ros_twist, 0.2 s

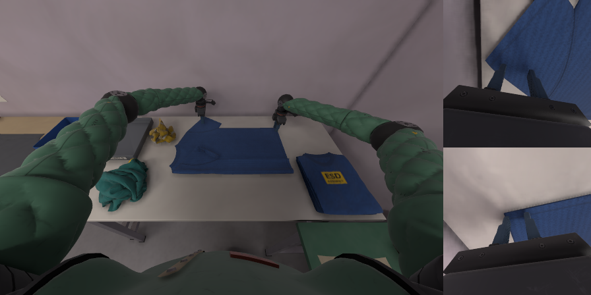R 929 -382 22, 0 0 -100, -100 0 0, 30. L 1014 137 27, 1 0 -100, -100 0 -1, 45. Base. Head 0 49. Camera 146 -3 722, 65 0 -76, 0 -100 0

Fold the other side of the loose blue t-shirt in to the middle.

right_twist: {linear: {x: 0.009, y: 0.001, z: -0.009}, angular: {x: 0.00, y: 0.00, z: 0.00}}
right_gripper: {position: 0.030}
left_twist: {linear: {x: 0.006, y: 0.009, z: -0.026}, angular: {x: 0.00, y: 0.00, z: 0.00}}
left_gripper: {position: 0.045}
cmd_vel: {linear: {x: 0.000, y: 0.000}, angular: {z: 0.00}}
head: {pan: 0.00, tilt: 0.00}
